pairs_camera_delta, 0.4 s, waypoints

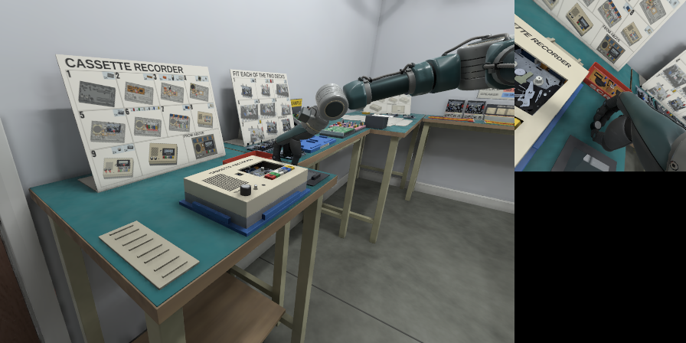R 84 -9 730, -4 94 33, -79 -23 56, 13, tips 16 32 124, 23 62 125, 6 58 125, -10 40 60, -21 40 54. Base. Camera 253, 3 -94 -34

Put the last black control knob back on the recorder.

position x=+1 y=-42 z=-16 grip=-13 thumb thumb_x=+0 thumb_y=+10 thumb_z=-3 index index_x=+0 index_y=-5 index_z=-1 middle middle_x=-1 middle_y=-6 middle_z=-2 ring ring_x=+0 ring_y=+1 ring_z=-3 little little_x=+0 little_y=+1 little_z=-2 | base forward=+0 left=+0 turn_left=+0.0
